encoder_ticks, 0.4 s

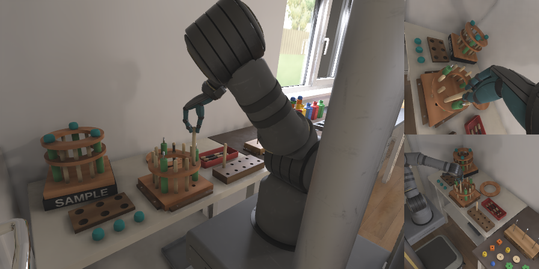R joints -83 44 -116 129 75 77 -92, 392 2 224, -5 -2 -100, 84 54 -5, 5, tips 12 31 106, 18 49 105, 3 48 105. Torso joints 538. Base. Camera -122 392 442, 73 -60 -34, -62 -78 3
1105,2552,724,3517,2896,2929,998,5,12,31,106,18,49,105,3,48,105,538,0,0,2048

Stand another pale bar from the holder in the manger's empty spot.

1110,2548,740,3531,2906,2914,982,0,12,36,104,18,47,104,4,45,104,538,0,0,2048
